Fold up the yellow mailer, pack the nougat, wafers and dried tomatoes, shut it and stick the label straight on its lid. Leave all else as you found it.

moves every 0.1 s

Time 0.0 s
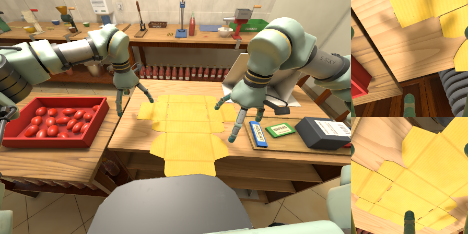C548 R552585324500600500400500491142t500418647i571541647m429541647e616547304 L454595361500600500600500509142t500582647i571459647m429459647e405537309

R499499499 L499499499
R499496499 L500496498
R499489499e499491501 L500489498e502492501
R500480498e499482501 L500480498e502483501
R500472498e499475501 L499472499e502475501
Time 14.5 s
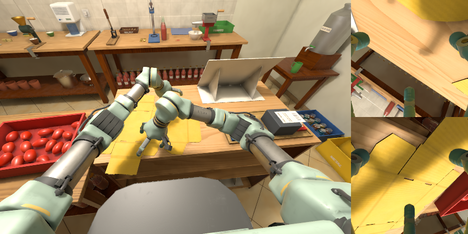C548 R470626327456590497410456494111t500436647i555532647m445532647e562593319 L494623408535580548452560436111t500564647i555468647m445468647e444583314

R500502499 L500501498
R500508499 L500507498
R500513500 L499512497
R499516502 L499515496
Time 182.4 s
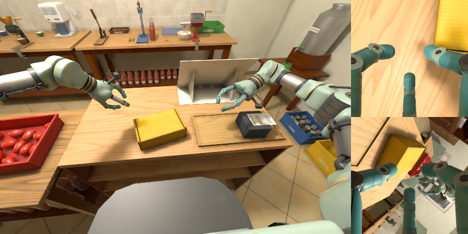C548 R554600358420550466454413481037t500473647i523513647m477513647e611561308 L439600365540583539574495433044t500530647i526485647m474485647e375543285

L471496484530543524500
L472496484528541524500
R499499498 L477496487524534521500e485498476
L483497490517525517500
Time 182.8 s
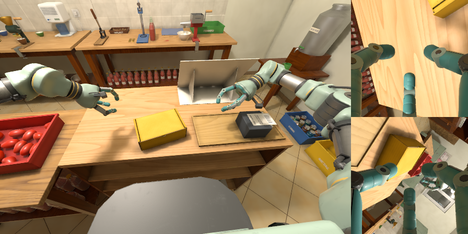C548 R554599358420550466454413481037t500473647i523513647m477513647e611561308 L429599360538579548531538413044t500530647i526485647m474485647e367544275

L491498494510514510500
hold
hold
hold
hold
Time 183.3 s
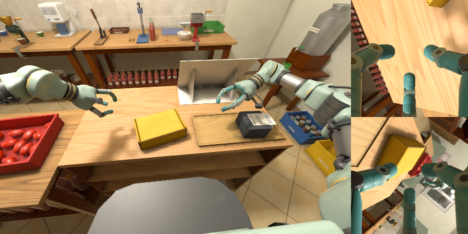C548 R554599358420550466454413481037t500473647i523513647m477513647e611561308 L427598359537579549521544413044t500530647i526485647m474485647e366543272

hold
L501499499
R499499497
hold
hold
L501498499
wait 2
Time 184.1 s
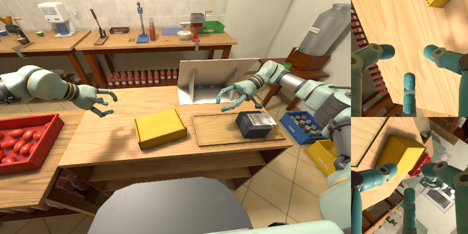C548 R553600358420550466454413480037t500473647i523513647m477513647e611561308 L428598360537579549521544413044t500530647i526485647m474485647e366543272

B500497500
B500489500
B500478500
B500467500
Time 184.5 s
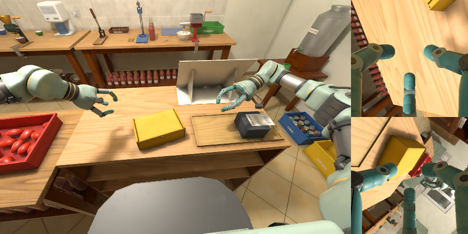C548 R554599358421551466453414480037t500473647i523513647m477513647e614561308 L428599360538578549521544413044t500530647i526485647m474485647e369543273

B500457500
B500449500
B499442500
B499438500
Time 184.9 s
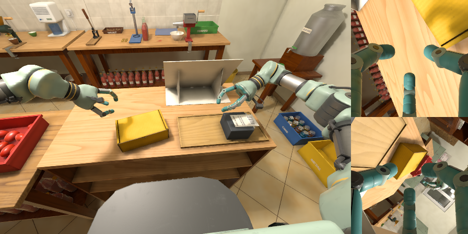C548 R554600358420550466454413481037t500473647i523513647m477513647e612561308 L428598360538579549521544413044t500530647i526485647m474485647e367543273

L499499498 B500436501
B500436501
B500438500
B500441500
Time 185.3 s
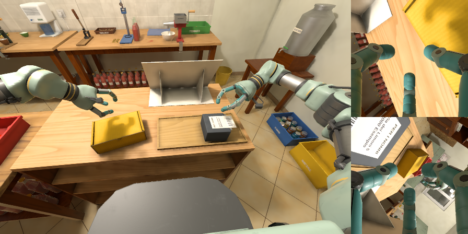C548 R553600358420550466454413480037t500473647i523513647m477513647e611561308 L427598360537579549521544413044t500530647i526485647m474485647e366543272

B500447500
B499454500
B499463500
B500474500
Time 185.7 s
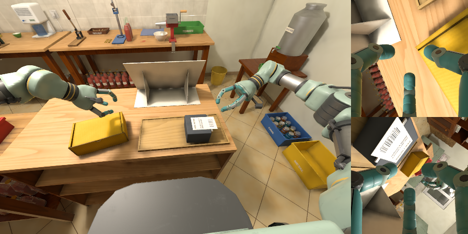C548 R553600358420550466454413481037t500473647i523513647m477513647e610561308 L427598359537579549521544413044t500530647i526485647m474485647e364543272

B500485500
hold
hold
hold
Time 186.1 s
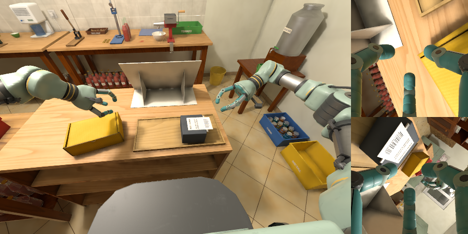C548 R553600358420550466454413480037t500473647i523513647m477513647e611561308 L427599360537579549521544413044t500530647i526485647m474485647e365543272

hold
hold
hold
hold
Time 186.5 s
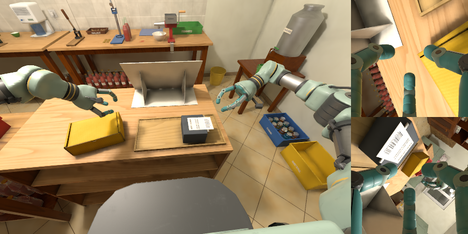C548 R553600358420550466454413481037t500473647i523513647m477513647e611561308 L428598360537579549521544413044t500530647i526485647m474485647e366543272

hold
hold
R498505497
R497513496
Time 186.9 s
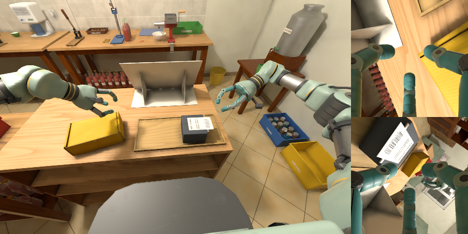C548 R553600358420550466454413480037t500473647i523513647m477513647e611561308 L428598360537579549521544413044t500530647i526485647m474485647e366543272

R495524495
R493531494
R492535493
R490533493
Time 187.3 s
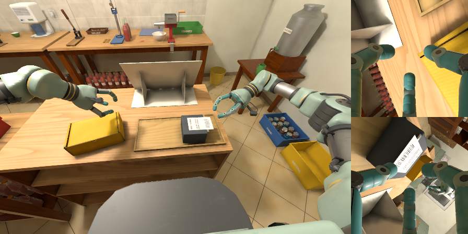C548 R551611356420550466454413481037t500473647i523513647m477513647e611567308 L428598360537579549521544413044t500530647i526485647m474485647e366543272

R487522492
R484511491
R483503491
R483500491
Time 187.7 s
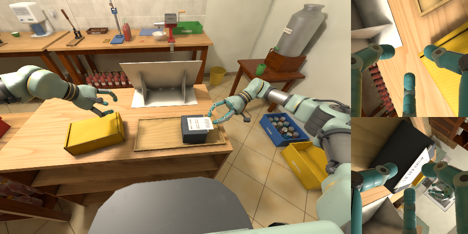C548 R546617354420550466454413481037t500473647i523513647m477513647e610571307 L428599360537579549521544413044t500530647i526485647m474485647e366543272

R485500492
R489499494
R494499496
hold
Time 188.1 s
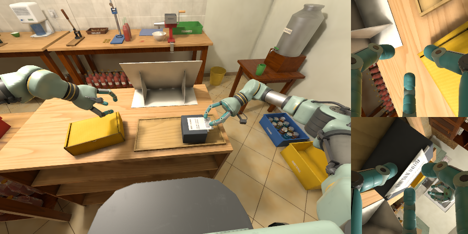C548 R541618352421550466454413480037t500473647i523513647m477513647e611572307 L428598360537579549521544413044t500530647i526485647m474485647e366543272

hold
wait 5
Rt500505500i496497500m504497500
hold
Rt500506500i495497500m505497500
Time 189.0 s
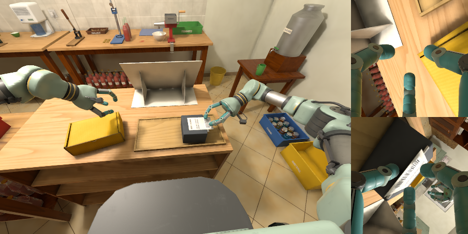C548 R541618352420550466454413481031t500477647i521512647m480511647e611572306 L428598360537579549521544413044t500530647i526485647m474485647e366543272

Rt500505500i495498500m505498500
Rt500505500i495498500m505498500
Rt500505500i495497500m505497500
Rt500505500i495497500m505497500
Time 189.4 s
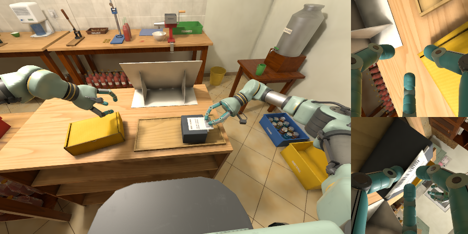C548 R541618352420550466454413481018t500483647i515509647m485509647e611572306 L428598360537579549521544413044t500530647i526485647m474485647e366543272

Rt500505500i495497500m505497500
Rt500505500i495497500m505497500
R500499499t500505500i495497500m505497500
Rt500505500i495497500m505497500
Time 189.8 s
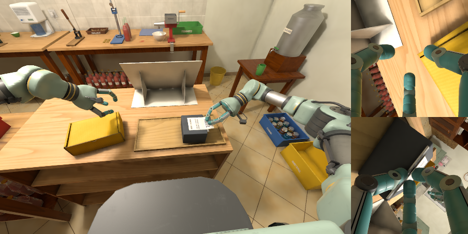C548 R541618352420550466454413481006t500489647i510506647m491505647e611572306 L428598360537579549521544413044t500530647i526485647m474485647e366543272

Rt500506499i495496499m505497499
Rt500502498i497497498m502498498
Rt500505497i494495496m506496496
Rt500507495i491493493m508494494
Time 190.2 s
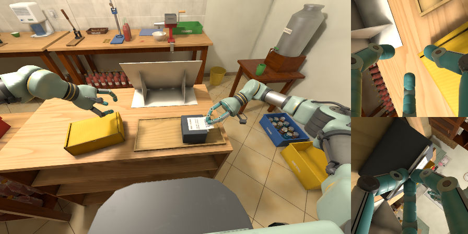C548 R541618352420550466454413481002t500490647i507506647m493504647e611572307 L428598360537579549521544413044t500530647i526485647m474485647e366543272

Rt500508496i492494494m508495495
R500499499
Rt500507497
hold
hold
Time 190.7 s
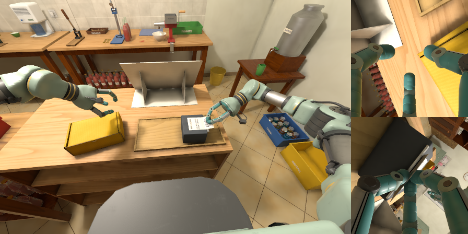C548 R541618352420550466454413481000t500492646i506506646m494505646e611572307 L428598360537579549521544413044t500530647i526485647m474485647e366543272

R501497499
R501495499
R502491499
R503487499
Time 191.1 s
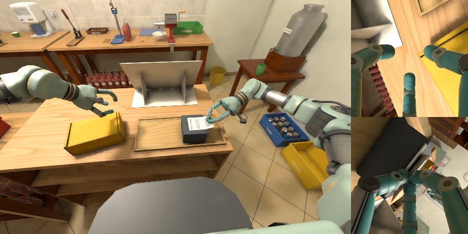C548 R542616352420550466454413481000t500492646i506505646m494504646e611571306 L428599360538579549521544413044t500530647i526485647m474485647e366543272

R503482499501500498500
R503478498501500496500
R503475498500500495500
R504473499500500494500
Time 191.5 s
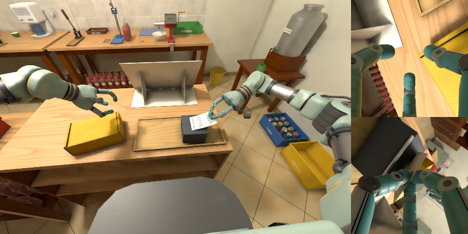C548 R543609352423554466450416480000t500492646i506505646m494504646e613567306 L428598360537579549521544413044t500530647i526485647m474485647e366543272

R505465499500500492500
R506458499501500491500
R507460499501500492500
R506470499500500494500
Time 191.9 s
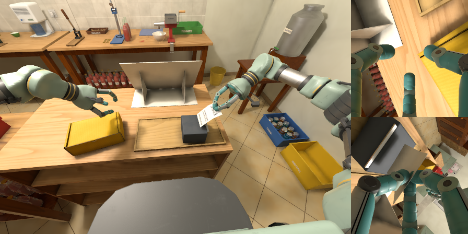C548 R545595352429562467441422480000t500492646i506505646m494504646e614557306 L428598360537579549521544413044t500530647i526485647m474485647e366543272

R503483499
R501492499
hold
hold
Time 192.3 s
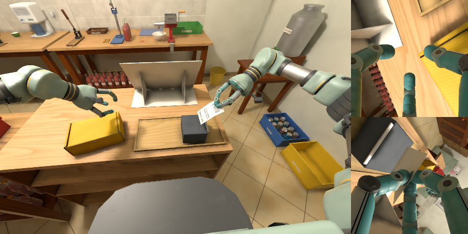C548 R546593352430563467440423480000t500492646i506505646m494504646e614555306 L428599360537579549521544413044t500530647i526485647m474485647e366543272

hold
R488499499500502500500 L498498497
R473500501500505500500 L495499497
R453501503499508500500 L495499497
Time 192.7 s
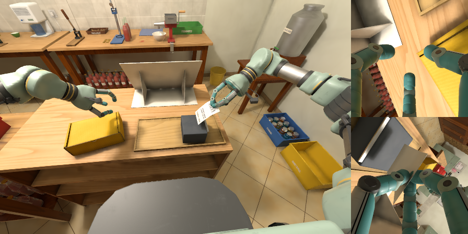C548 R540593353429563469439423483000t500492646i506505646m494504646e613555307 L427598359537579549521544413044t500530647i526485647m474485647e366543272

R438501504498511500500
R429501505497513501500
R427501505497514501500
R427501505497514502500e467508521
